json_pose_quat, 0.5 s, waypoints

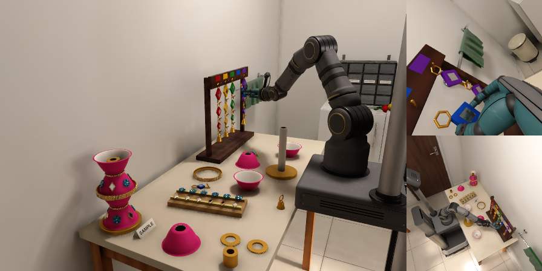R 549 -379 264, 100 -2 2, -1 -90 -43, 21, tips 13 14 105, 12 57 106, 6 38 53. Base. Camera 17 1027 537, 46 -83 -31, -88 -47 -3
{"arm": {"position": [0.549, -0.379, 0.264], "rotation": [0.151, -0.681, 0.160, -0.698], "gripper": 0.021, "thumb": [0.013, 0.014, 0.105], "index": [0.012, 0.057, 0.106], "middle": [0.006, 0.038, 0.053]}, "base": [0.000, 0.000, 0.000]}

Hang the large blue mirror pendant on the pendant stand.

{"arm": {"position": [0.556, -0.379, 0.310], "rotation": [0.201, -0.578, 0.283, -0.738], "gripper": 0.006, "thumb": [0.014, 0.020, 0.103], "index": [0.013, 0.051, 0.104], "middle": [0.006, 0.037, 0.055]}}
